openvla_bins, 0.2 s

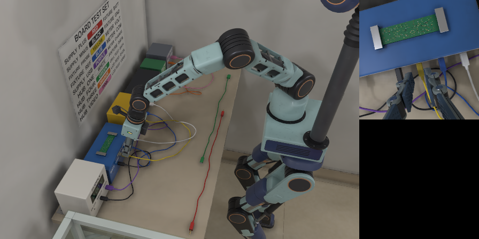R -202 116 1326, -26 66 70, 23 -66 71, 22. Base. Camera 1074, 0 -73 -68

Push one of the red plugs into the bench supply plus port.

148 132 103 129 108 112 35 128 128 128
